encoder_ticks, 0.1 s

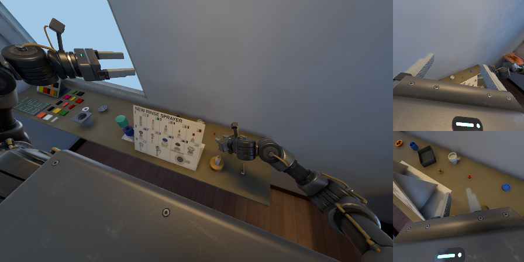R joints 43 19 -67 106 -39 -54 -103, 517 31 1007, 52 50 -69, 68 -73 -1, 36. L joints 1 64 48 134 -67 10 -83, 446 395 1381, 79 -57 -25, -59 -81 -2, 110. Torso joints 916. Camera 119 25 1602, 55 20 -81, 34 -94 0
2533,2268,1284,3254,1603,1434,881,36,2065,2781,2598,3576,1289,2162,1101,110,916

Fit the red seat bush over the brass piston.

2548,2222,1252,3079,1738,1532,758,36,2065,2781,2598,3575,1289,2163,1100,110,916
